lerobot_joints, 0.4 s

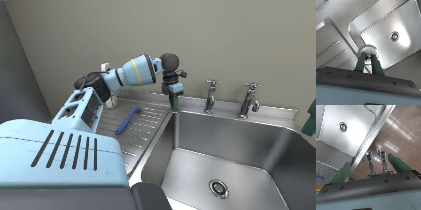R joints 161 -1 -81 69 -57 109 -102, 428 57 1139, 0 0 -100, 0 -100 0, 110. L joints 1 103 50 92 100 -95 12, 487 535 983, 19 -1 -98, 0 -100 1, 19. Torso joints 292. Camera 188 84 1227, 39 83 -41, 91 -42 0
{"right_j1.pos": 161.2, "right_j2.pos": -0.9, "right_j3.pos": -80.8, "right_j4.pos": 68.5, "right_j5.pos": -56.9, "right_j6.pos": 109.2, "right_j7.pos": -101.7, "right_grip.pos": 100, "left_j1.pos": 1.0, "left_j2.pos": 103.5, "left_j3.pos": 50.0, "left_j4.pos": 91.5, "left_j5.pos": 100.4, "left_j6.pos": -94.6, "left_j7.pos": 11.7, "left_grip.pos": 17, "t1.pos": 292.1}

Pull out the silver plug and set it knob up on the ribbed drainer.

{"right_j1.pos": 161.2, "right_j2.pos": -0.9, "right_j3.pos": -80.9, "right_j4.pos": 68.5, "right_j5.pos": -56.9, "right_j6.pos": 109.2, "right_j7.pos": -101.7, "right_grip.pos": 100, "left_j1.pos": 7.2, "left_j2.pos": 94.2, "left_j3.pos": 49.4, "left_j4.pos": 84.8, "left_j5.pos": 92.7, "left_j6.pos": -101.9, "left_j7.pos": -2.0, "left_grip.pos": 0, "t1.pos": 292.1}
